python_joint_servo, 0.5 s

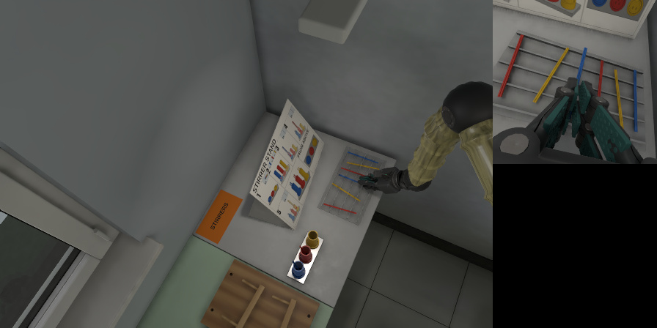R joints 115 41 -21 107 -51 42 5, 593 -629 65, 64 2 -77, 3 -100 0, 5. Torso joints 802. Base. Camera 528 32 1467, 33 -34 -88, -86 -49 -13
arm.servo_j([2.009, 0.723, -0.366, 1.866, -0.889, 0.727, 0.093])
arm.gripper.move(0.005)
torso.move(0.802)
base.move(0.000, 0.000, 0.000)

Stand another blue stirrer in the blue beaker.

arm.servo_j([2.143, 0.746, -0.345, 1.962, -0.779, 0.570, 0.305])
arm.gripper.move(0.000)
